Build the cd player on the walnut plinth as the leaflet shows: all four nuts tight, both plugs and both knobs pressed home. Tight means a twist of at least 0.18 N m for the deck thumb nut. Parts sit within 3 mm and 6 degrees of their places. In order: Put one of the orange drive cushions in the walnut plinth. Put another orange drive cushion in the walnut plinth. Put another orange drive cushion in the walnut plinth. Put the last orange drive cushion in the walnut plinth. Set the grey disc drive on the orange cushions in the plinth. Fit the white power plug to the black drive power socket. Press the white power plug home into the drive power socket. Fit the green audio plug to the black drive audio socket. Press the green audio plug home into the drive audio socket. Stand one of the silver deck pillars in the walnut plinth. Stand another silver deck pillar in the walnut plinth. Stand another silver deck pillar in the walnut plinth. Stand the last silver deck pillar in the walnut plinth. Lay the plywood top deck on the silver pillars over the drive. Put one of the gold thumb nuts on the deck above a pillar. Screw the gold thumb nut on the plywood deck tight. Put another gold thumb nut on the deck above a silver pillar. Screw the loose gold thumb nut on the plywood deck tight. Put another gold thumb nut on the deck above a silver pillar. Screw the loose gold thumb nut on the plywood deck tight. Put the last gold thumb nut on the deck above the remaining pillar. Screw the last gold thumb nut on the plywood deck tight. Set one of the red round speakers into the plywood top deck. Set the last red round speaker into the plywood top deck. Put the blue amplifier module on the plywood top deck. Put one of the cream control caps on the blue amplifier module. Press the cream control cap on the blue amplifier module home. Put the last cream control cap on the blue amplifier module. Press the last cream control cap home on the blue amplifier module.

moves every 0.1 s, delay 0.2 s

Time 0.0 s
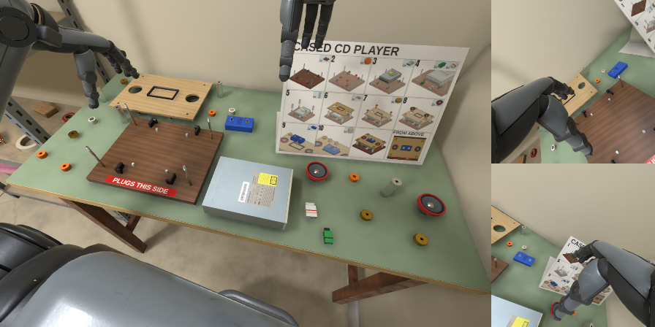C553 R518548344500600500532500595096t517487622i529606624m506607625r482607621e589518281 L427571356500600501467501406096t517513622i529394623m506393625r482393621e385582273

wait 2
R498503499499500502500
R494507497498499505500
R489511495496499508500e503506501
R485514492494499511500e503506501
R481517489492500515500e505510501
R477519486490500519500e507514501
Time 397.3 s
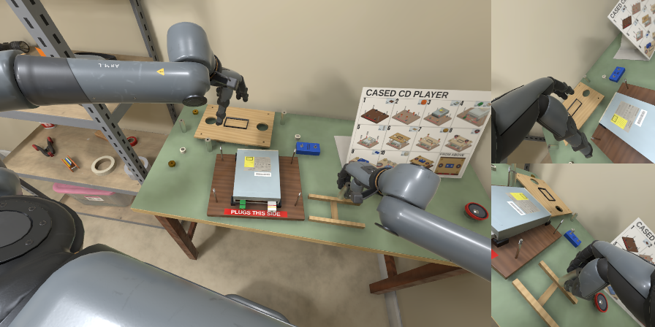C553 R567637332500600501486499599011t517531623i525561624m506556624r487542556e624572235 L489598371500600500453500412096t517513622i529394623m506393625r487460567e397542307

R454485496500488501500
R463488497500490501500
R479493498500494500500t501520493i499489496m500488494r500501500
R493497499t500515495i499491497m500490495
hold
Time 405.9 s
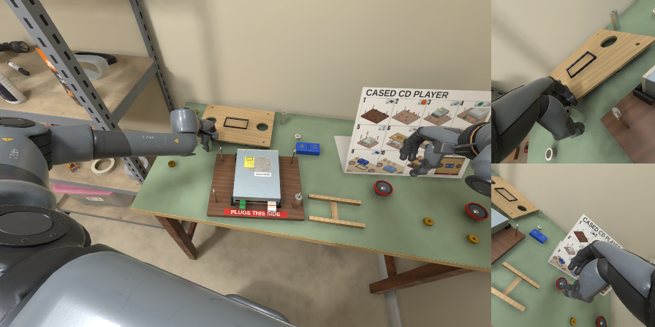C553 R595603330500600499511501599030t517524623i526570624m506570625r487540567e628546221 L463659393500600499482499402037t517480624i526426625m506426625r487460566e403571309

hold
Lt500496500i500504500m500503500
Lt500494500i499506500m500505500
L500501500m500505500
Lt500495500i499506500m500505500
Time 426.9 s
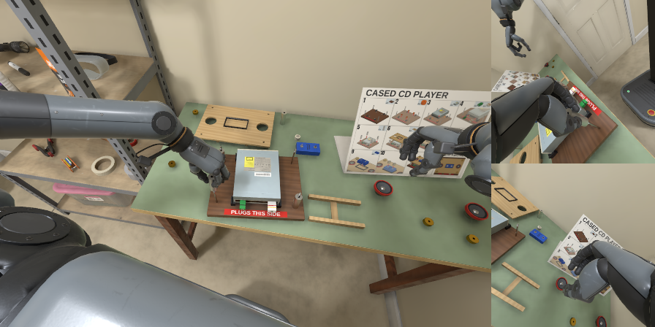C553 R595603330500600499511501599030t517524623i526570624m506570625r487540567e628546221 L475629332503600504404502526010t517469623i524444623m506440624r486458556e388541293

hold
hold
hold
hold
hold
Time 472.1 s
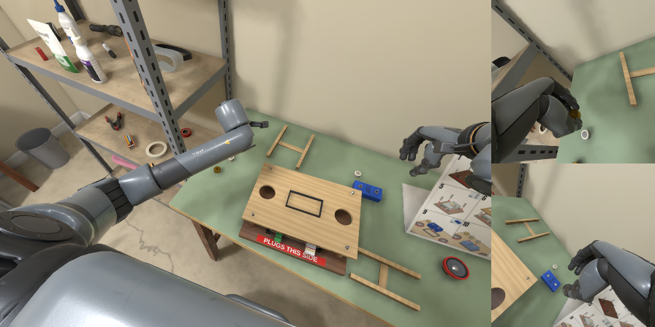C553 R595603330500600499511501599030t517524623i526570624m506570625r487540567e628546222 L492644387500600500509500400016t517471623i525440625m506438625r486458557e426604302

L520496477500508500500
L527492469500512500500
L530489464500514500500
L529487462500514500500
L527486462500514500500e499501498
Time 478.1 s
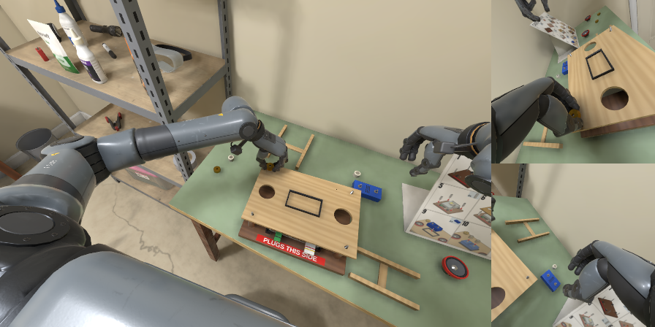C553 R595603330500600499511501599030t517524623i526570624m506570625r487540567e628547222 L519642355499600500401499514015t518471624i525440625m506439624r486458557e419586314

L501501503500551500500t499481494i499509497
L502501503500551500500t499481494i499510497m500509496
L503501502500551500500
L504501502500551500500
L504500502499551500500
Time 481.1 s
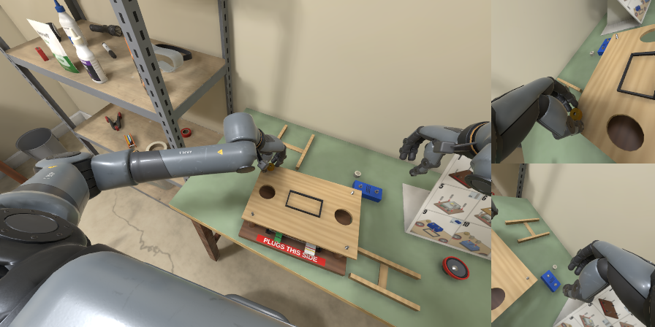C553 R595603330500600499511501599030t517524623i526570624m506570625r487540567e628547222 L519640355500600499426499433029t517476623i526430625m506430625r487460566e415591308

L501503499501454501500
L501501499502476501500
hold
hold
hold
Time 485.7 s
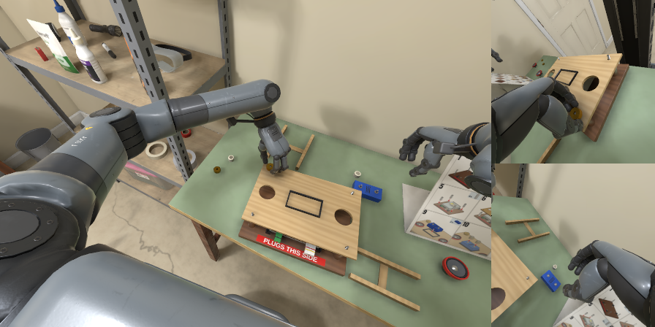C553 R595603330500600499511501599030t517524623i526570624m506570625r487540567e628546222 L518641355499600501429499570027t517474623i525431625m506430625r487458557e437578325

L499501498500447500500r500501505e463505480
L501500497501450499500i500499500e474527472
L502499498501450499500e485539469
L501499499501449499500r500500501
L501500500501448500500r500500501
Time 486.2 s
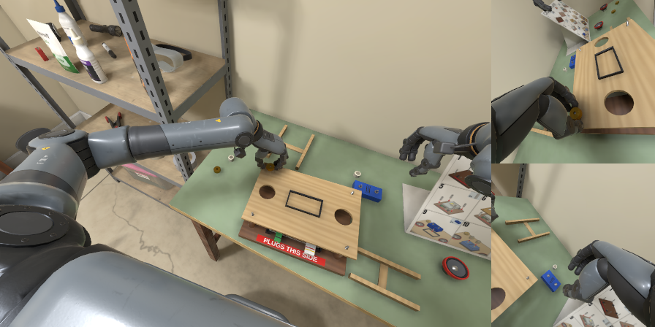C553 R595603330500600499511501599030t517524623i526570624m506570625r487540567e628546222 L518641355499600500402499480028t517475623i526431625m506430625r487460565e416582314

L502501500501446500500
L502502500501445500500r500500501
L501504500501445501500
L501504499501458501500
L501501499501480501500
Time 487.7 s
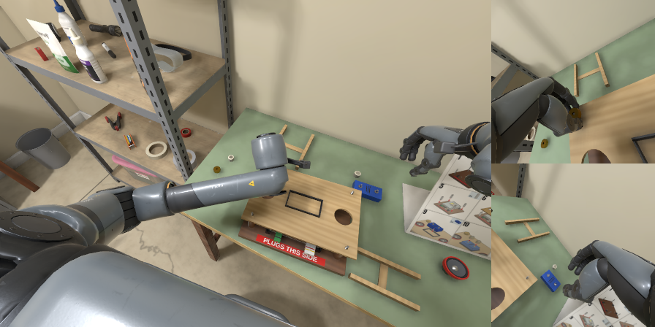C553 R595603330500600499511501599030t517524623i526570624m506570625r487540567e628546222 L519642355500600500489500401019t517471624i525436625m506436625r487460567e431608299

Lr500500497
L499499500500514500500t501487496i499507498m500506498r500500497
L499500500500536500500r500500497
L498500501500551499500r500500497e460470512
L498500501499555499500t501485496i499508498m500507498r500500497
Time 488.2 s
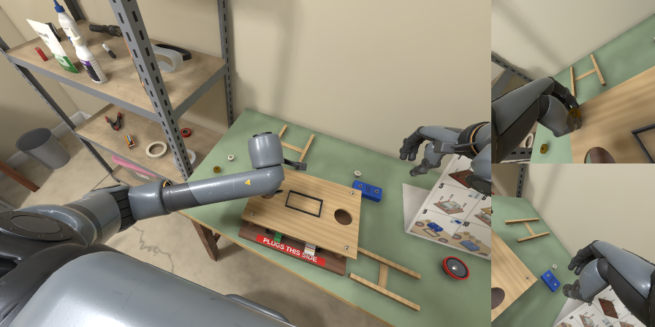C553 R595603330500600499511501599030t517524623i526570624m506570625r487540567e627546222 L519642355499600500474500403016t517470623i525437624m506436624r487460562e429607300

L498500501499554499500t501483495i499509497m500508497
L498500501499552499500t501482495i499511497m500509497r500499497
L498500501500550499500
L498500502500548500500
L498500502499549500500t501482494r500499499
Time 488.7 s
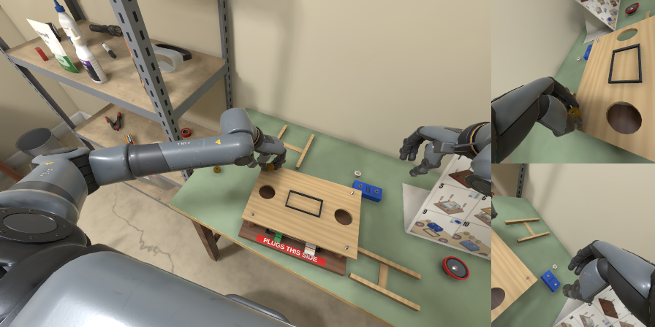C553 R595603330500600499511501599030t517524623i526570624m506570625r487540567e628546222 L518642355500600500405500468016t517469623i525437625m506436624r487459558e414589309

L499500502499551500500
L499500502499554499500
L500500501499556499500
L500500501499556500500
L500500501500556500500
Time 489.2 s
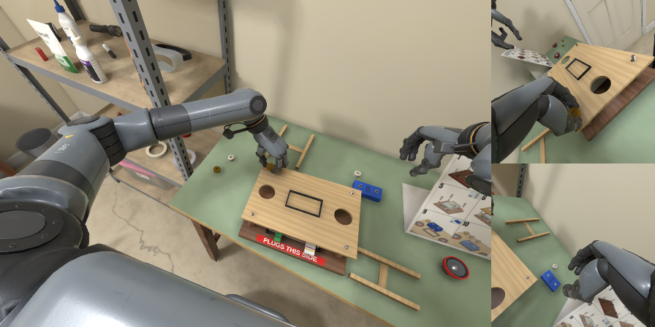C553 R595603330500600499511501599030t517524623i526570624m506570625r487540567e628546222 L518642355500600500419500559016t517469623i525436625m506436625r487458557e427580321

L500500501500555500500
L500499501500555501500
L500499501500550501500
L500499501500530501500
L500499500500511501500
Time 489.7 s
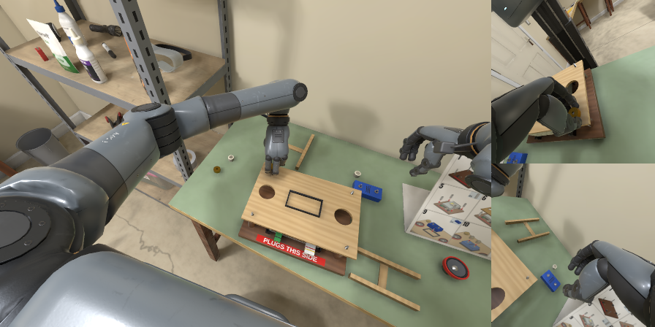C553 R595603330500600499511501599030t517524623i526570624m506570625r487540567e628546222 L518642356501600500508500600016t517469623i525436625m506436625r487458557e455577327

hold
hold
L500498500t501488496i499508497m500507497r500499500e499494502
L501498499t501496499i500502499m500502499r500499500e499493502
Lt500501500i500499500m500499500r500501500e500493502
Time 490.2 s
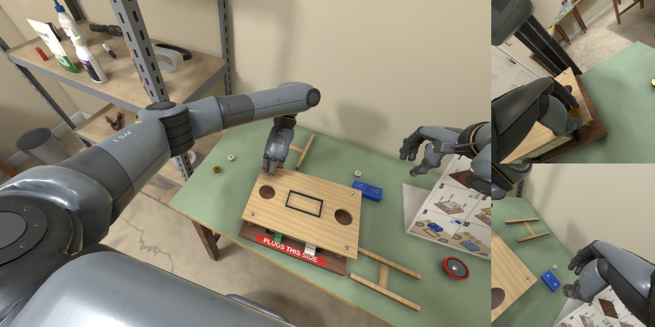C553 R595603330500600499511501599030t517524623i526570624m506570625r487540567e628546222 L518642356500600499525501597016t517469623i525437625m506436625r487458557e462576326

L500497499500496500500t500501500i500499500m500498500r500501500
L500496499501477500500t500501500i500498500m500498500e481498503
L500497499501457500500t500502500i500498500m500498500e464502503
L499498500500447500500t500504500i500495500m500496500r500500502
L497499500499445499500t500505500i500496500r500501505
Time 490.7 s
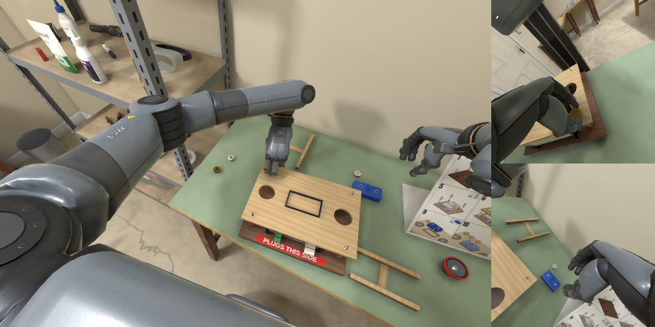C553 R595603330500600499511501599030t517524623i526570624m506570625r487540567e627546222 L518641355499600501502499600021t517472624i525433625m506434625r487458557e458573328

L498500500500445499500i500498500r500500506
L499500499500445500500t500502500r500501506
L500500498500445500500r500501505
L499501499501446500500t500499500
L499501499501448500500r500500502e464505481
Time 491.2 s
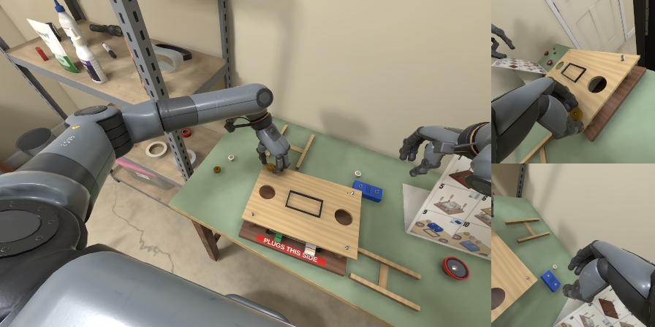C553 R595603330500600499511501599030t517524623i526570624m506570625r487540567e628546222 L518640355499600500416499554030t517477624i526430625m506430625r487459564e431576324

L500500498500451499500e474523475
L501500498501452499500
L501500499501452499500e493534475
L502500499501451499500
L501501500501448500500
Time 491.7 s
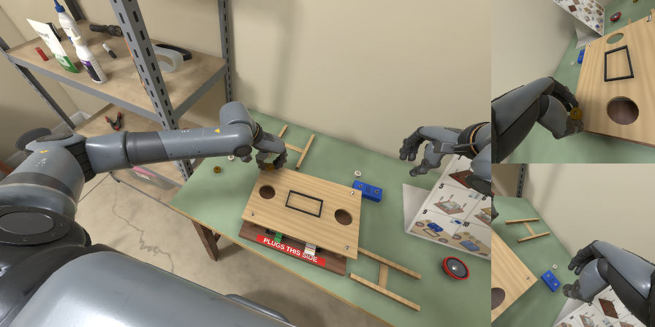C553 R595603330500600499511501599030t517524623i526570624m506570625r487540567e628546222 L518640355499600499407499464029t517476624i526430625m506430625r487460566e414583313

L501502500501445501500
L501504500501445501500
L501504499502455501500
L501502499502476501500
hold
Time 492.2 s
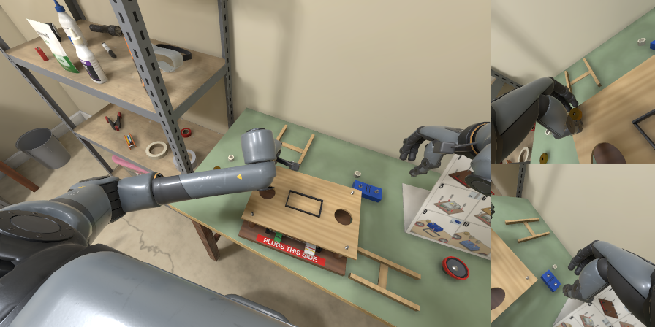C553 R595603330500600499511501599030t517524623i526570624m506570625r487540567e628546222 L519642355501600500482500402029t517476624i526430625m506430625r487460566e428606302

L499500500500499501500
hold
hold
Lt500495500i499506500m500506500
hold
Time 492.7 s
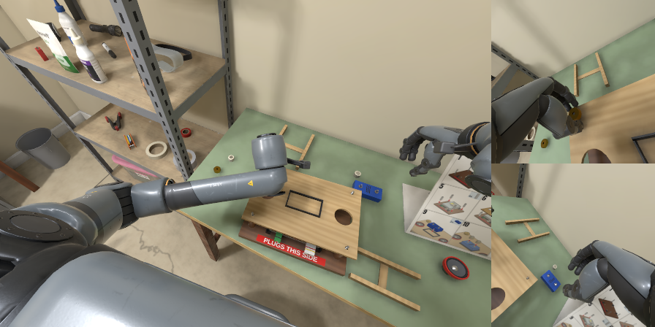C553 R595603330500600499511501599030t517524623i526570624m506570625r487540567e628546222 L519642355500600500489500401029t517476624i526430625m506430625r487460566e431607301

Li499506500m500506500
Lt500496500i500502500m500505500
Lt500498499i500503499m500502499
Lt501490498i499507498m500505498r500500498
Lt501484495i499510497m500507496r500500497
Lt501487496i499508497m500506497
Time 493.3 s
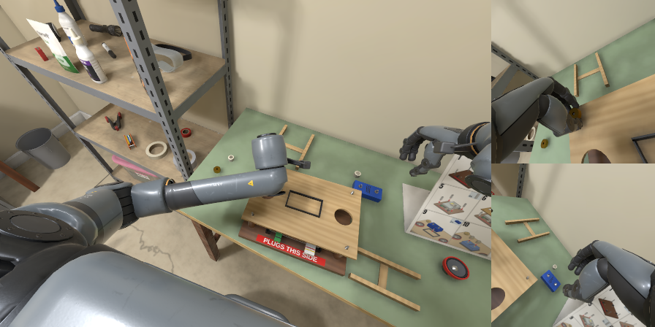C553 R595603330500600499511501599030t517524623i526570624m506570625r487540567e628546222 L519642355500600500489500401018t517471623i525436625m506436625r487460566e430607301

L499500500500510500500t501487496i499509497m500507497r500500497e489493503
L498501501500532500500i499509498m500507498r500500497
L497500501499549499500t501486496
L497500501499554499500t502484496i499509498m500507498r500500497e464464514
L498501501500554499500t501482495i499511497m500508497
L498501501500551499500t501482494i499512496m500509496r500499497
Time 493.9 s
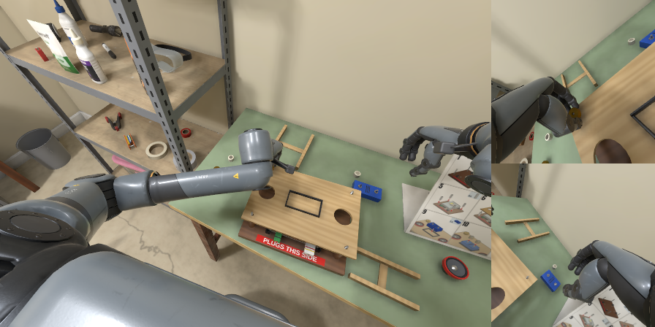C553 R595603330500600499511501599030t517524623i526570624m506570625r487540567e628546222 L518642355500600500450500413016t517470623i525436625m506437625r487460561e420600304

L498501501499548500500
L498501502499546500500r500499498
L498501502499546500500
L498501502500549500500
L499501502500553499500r500499499
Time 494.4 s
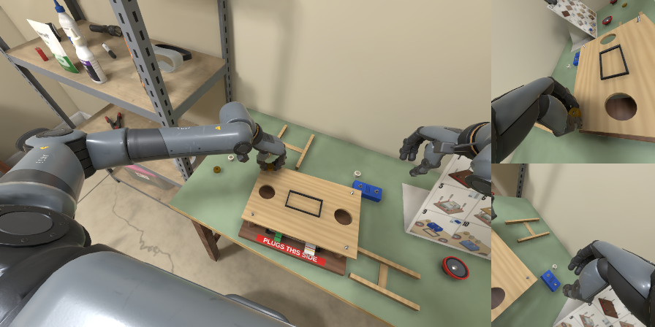C553 R595603330500600499511501599030t517524623i526570624m506570625r487540567e628546222 L518642355500600500401500489016t517469623i525437625m506438624r487459558e415580315

L500500501499555499500
L500500501499555500500
L500500501499556500500
L500500501500556501500
L501500500500555501500
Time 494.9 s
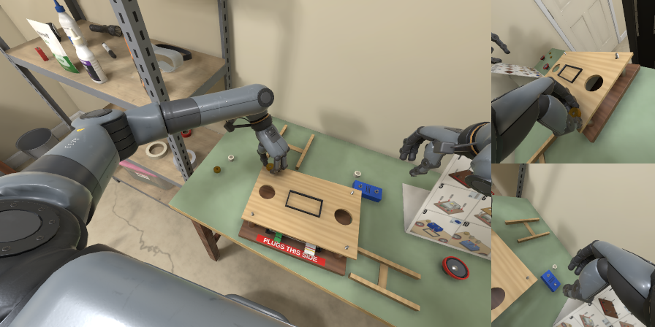C553 R595603330500600499511501599030t517524623i526570624m506570625r487540567e628546222 L518642355501600500434500575015t517469623i525436625m506437624r486458556e435578324

L501500500500555500500e549489502
L500499500500539500500
L501499500500518501500
Lt500483495m500508497
Lt500488497i499509498m500506498
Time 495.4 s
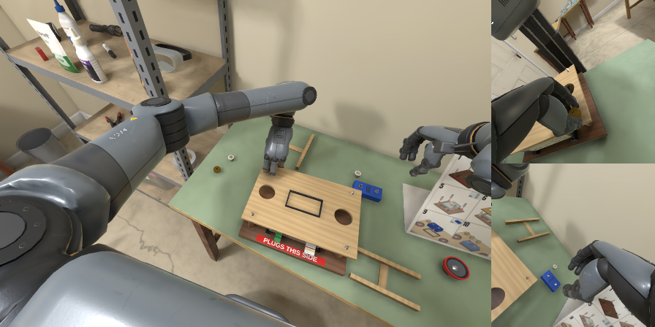C553 R595603330500600499511501599030t517524623i526570624m506570625r487540567e627546222 L518642355501600500521500598016t517469623i525437625m506438624r486457556e460574327

hold
Lt500494499i500504499m500503499
L501499499t501500500i500500499m500500499
L501498499t500501500i500499500m500499500
L501498500500499500500t500501500i500498500m500498500
L500498500500484500500t500501500i500498500m500498500
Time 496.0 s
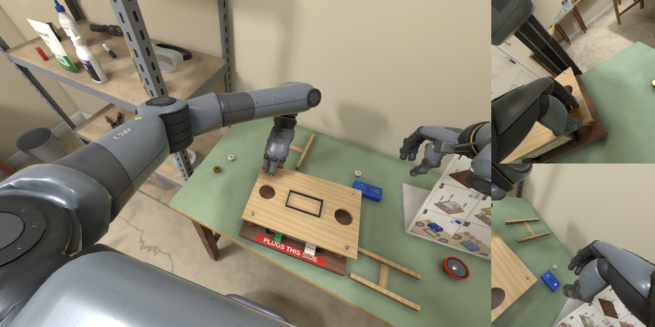C553 R595603330500600499511501599030t517524623i526570624m506570625r487540567e628546222 L519642355500600500525500597018t517471624i525436625m506437625r486457556e462574327

L500497500501462500500t500503499i500497499m500496499
L498498500500449500500t500505500i500496499m500495500r500501504
L497499500500445500500i500497500r500502506e447507496
L497500500500445500500t500502500r500503507
L499500500500445499500r500501506
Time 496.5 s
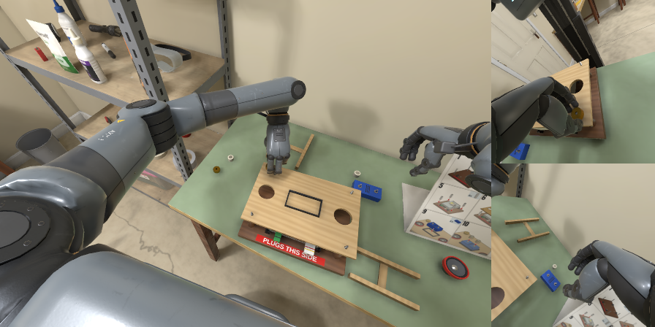C553 R595603330500600499511501599030t517524623i526570624m506570625r487540567e627546222 L519641355500600500479499598025t517474623i525432625m506433624r487458557e450576327

L499500499500445499500r500500504e446501484
L499500499500445500500r500499503
L499501499500447500500r500500502
L500501498500450500500e471518476
L500500497501452499500e482537470
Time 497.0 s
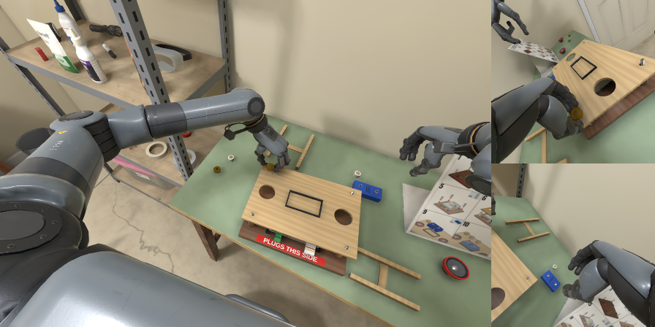C553 R595603330500600499511501599030t517524623i526570624m506570625r487540567e628546222 L518641356499600500405499532029t517476623i526430625m506430625r487460566e423577320

L501500498501451499500
L501500499501450500500e503538474
L501501499501447501500
L501502500501445501500
L501503500502445501500
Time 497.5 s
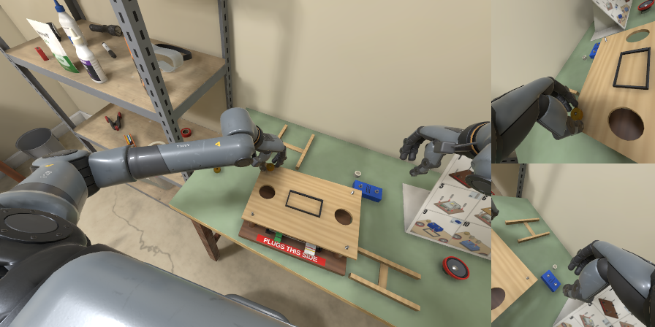C553 R595603330500600499511501599030t517524623i526570624m506570625r487540567e628546222 L518640355500600499417499444029t517476623i526430625m506430625r487460567e415592307

L501504499502451501500
L500503499501472501500
L500501499501491501500
hold
hold
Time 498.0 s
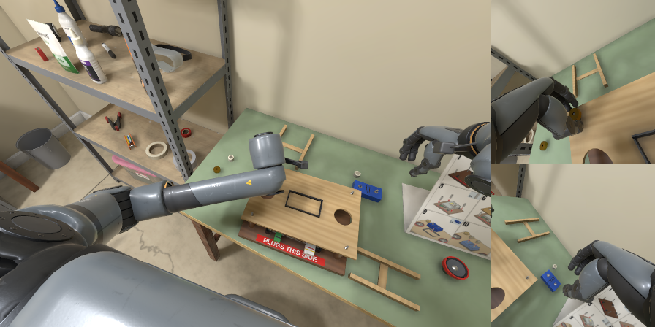C553 R595603330500600499511501599030t517524623i526570624m506570625r487540567e627546222 L518642355501600500488500401029t517476623i526430625m506430625r487460567e430608299

hold
hold
L501501500
hold
hold
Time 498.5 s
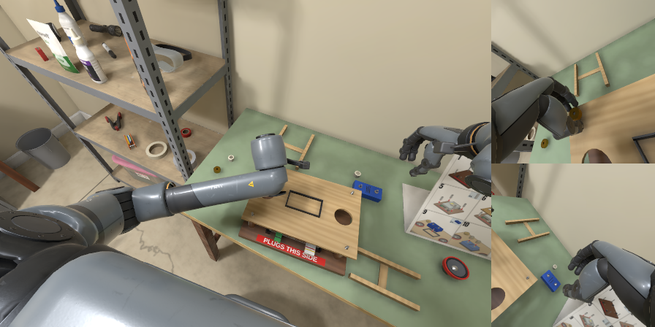C553 R595603330500600499511501599030t517524623i526570624m506570625r487540567e628546222 L518642355500600501489501401029t517476623i526430625m506430625r487460567e431608299

Li500502500m500501500
Lt500496501i499506500m500505500
hold
Li499506500m500505500
Lt500494500i500502500m500505500
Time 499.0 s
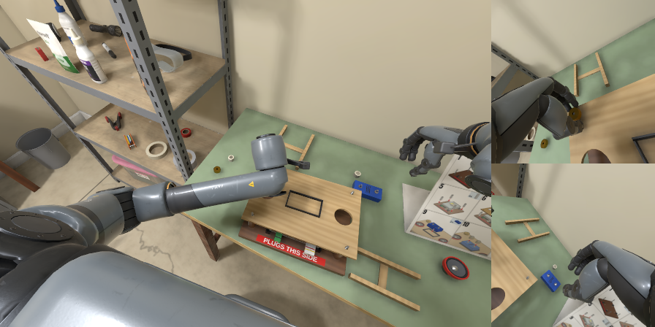C553 R595603330500600499511501599030t517524623i526570624m506570625r487540567e628546222 L519642355500600501489501401027t517476623i525432625m506432625r487460567e431608299

Lt500495498i500504498m500502499
Lt501488497i499507498m500504498r500500497
Lt501484495i499510497m500506497
L500500499500501500500t501487496i499508498m500505498r500500497
L500500500499516500500t501487496i499509497m500505498r500500497
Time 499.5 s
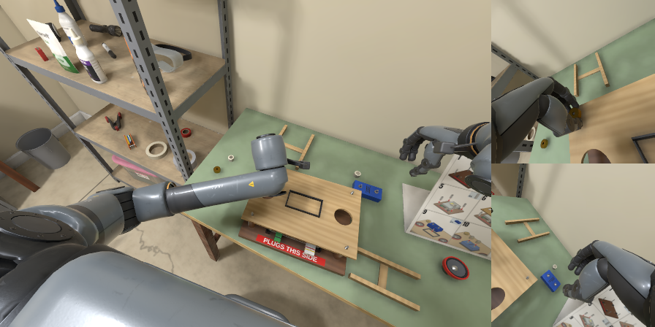C553 R595603330500600499511501599030t517524623i526570624m506570625r487540567e628546222 L519642355500600500489500401018t517471624i525436625m506437624r487460565e431608299

L500501500499538500500r500500497e467479509
L499501500500551499500r500500497
L499501500499554499500t502485496i499509498m500505498r500500497
L500501500499553500500t502483495i499510497m500506498
L500501500499552500500t502481494i499512497m500507497r500499497
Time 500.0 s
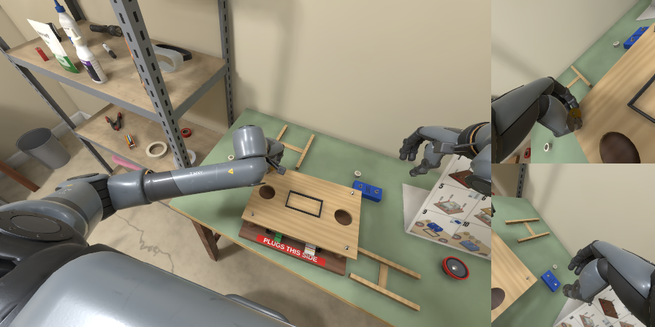C553 R595603330500600499511501599030t517524623i526570624m506570625r487540567e628546222 L519642355500600500436500423017t517470623i525436624m506438624r487460561e421601303

L499502500499550500500
L499501501499548500500
L499501501499549500500i499511497r500499499
L500501501499552500500
L501501500499555500500
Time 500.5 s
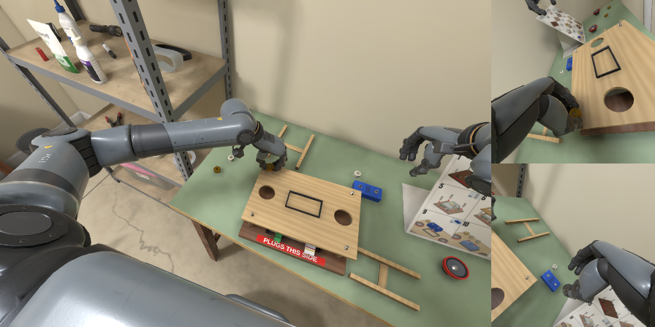C553 R595603330500600499511501599030t517524623i526570624m506570625r487540567e628546222 L518642355500600500400500505016t518470623i525436625m506439624r487459558e417582315

L501501500499555500500
L501501500500556500500
L501501500500556500500
L501501500500556501500
L501501500500556501500
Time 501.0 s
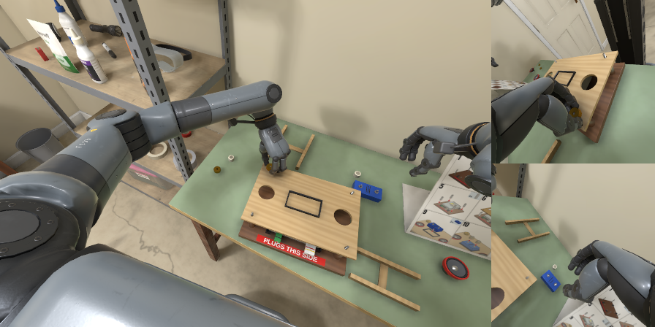C553 R595603330500600499511501599030t517524623i526570624m506570625r487540567e628546222 L519642355501600500451500587016t518470623i525436625m506439624r487458557e439579325

L501500500500549501500t499482494i499512496m500506498r500499499
L501500500501528501500
L501500500501510501500
hold
hold
